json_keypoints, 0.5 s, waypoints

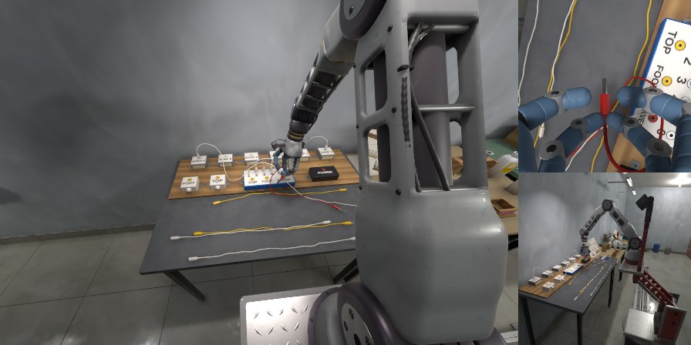R 729 31 191, -16 22 -96, 94 32 -9, 22, tips 18 -19 131, 18 19 130, -18 9 145, -18 -8 145. Base. Head -6 45. Camera 231 182 692, 71 -7 -70, -10 -100 0
{"arm": {"points": [748.8, 5.0, 306.8, 709.4, 24.3, 193.2, 749.5, 37.7, 189.4], "thumb": [18.4, -19.2, 130.7], "index": [18.4, 19.2, 130.4], "middle": [-18.4, 8.6, 144.8], "ring": [-18.4, -8.5, 144.7]}, "base": [0.0, 0.0, 0.000], "head": [-0.100, 0.780]}

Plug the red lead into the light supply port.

{"arm": {"points": [763.7, -85.8, 324.4, 735.3, -93.3, 206.2, 776.6, -83.8, 203.3], "thumb": [18.4, -19.3, 130.8], "index": [18.4, 19.6, 130.5], "middle": [-18.4, -10.5, 134.4], "ring": [-18.4, 11.0, 134.0]}, "head": [-0.101, 0.780]}
